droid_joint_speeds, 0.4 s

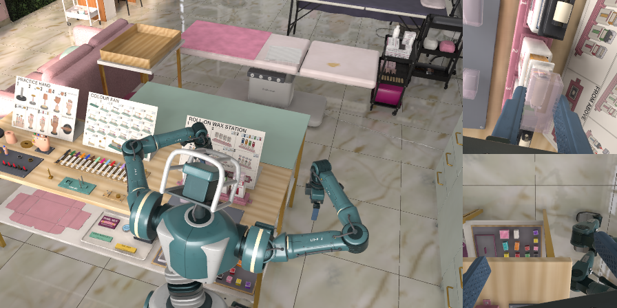R joints 142 71 -124 111 -71 100 -67, 377 -359 241, 0 -2 -100, -97 -23 0, 110. L joints 103 39 -95 88 -84 85 -40, 541 181 185, 16 -6 -99, 99 1 16, 30. Torso joints 341. Base. Camera -857 -374 1466, 74 23 -63, 32 -95 4

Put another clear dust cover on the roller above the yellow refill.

[0.00, 0.00, 0.00, 0.00, 0.00, 0.00, 0.00, 0.00, -0.05, 0.01, -0.02, 0.03, -0.04, -0.05, 0.02, 0.82, 0.000, 0.000, 0.000, 0.000]
